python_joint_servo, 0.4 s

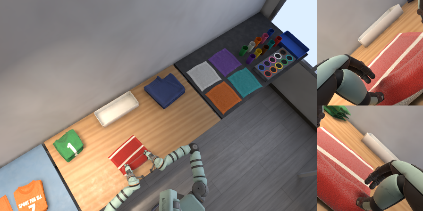R joints 90 57 -57 123 72 -105 117, 592 -88 847, 24 11 -97, 97 0 24, 28, tips 13 19 104, 18 60 105, 3 59 105. L joints 95 59 -62 122 71 -98 114, 596 79 848, 23 -12 -97, -97 5 -24, 29, tips 13 -18 104, 17 -60 105, 4 -60 105. Torso joints 81. Base. Camera 329 121 2662, 28 -28 -92, -62 -79 5
right.servo_j([1.577, 1.002, -0.987, 2.154, 1.258, -1.832, 2.033])
right.gripper.move(0.028)
right.move_thumb(0.013, 0.019, 0.104)
right.move_index(0.018, 0.060, 0.105)
right.move_middle(0.003, 0.059, 0.105)
left.servo_j([1.660, 1.026, -1.081, 2.129, 1.240, -1.708, 1.991])
left.gripper.move(0.029)
left.move_thumb(0.013, -0.018, 0.104)
left.move_index(0.017, -0.060, 0.105)
left.move_middle(0.004, -0.060, 0.105)
torso.move(0.081)
base.move(0.000, 0.000, 0.000)

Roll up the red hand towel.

right.servo_j([1.542, 0.997, -1.010, 2.206, 1.154, -1.860, 2.090])
right.gripper.move(0.020)
right.move_thumb(0.013, 0.025, 0.103)
right.move_index(0.018, 0.057, 0.104)
right.move_middle(0.003, 0.057, 0.104)
left.servo_j([1.635, 1.023, -1.095, 2.168, 1.178, -1.726, 2.031])
left.move_thumb(0.013, -0.019, 0.104)
left.move_middle(0.004, -0.061, 0.105)
